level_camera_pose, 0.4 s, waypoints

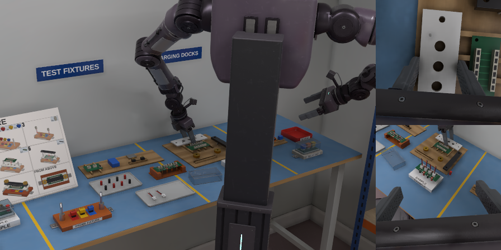R 450 642 1752, -76 52 39, 32 -22 92, 110. L 26 898 2032, 32 92 22, 56 0 -83, 55. Base. Camera 922, 1 38 93, 100 -2 0
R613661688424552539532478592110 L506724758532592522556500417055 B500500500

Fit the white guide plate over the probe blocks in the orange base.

R612661688 L506712757530592524563500423046
